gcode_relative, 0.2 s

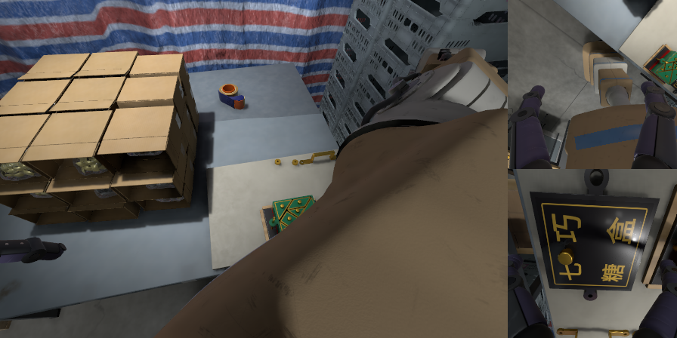R -11 -534 60, 0 0 -100, 61 79 0, 126, tips 0 -94 132, 0 94 134. L 254 128 553, 0 0 -100, 0 -100 0, 126, tips 0 75 146, 0 -74 147. Base. Head -48 56. Camera 60 -56 780, 37 -41 -83, -74 -67 0

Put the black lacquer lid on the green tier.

T1 G91 G1 X0.2 Y-0.3 Z-13.9
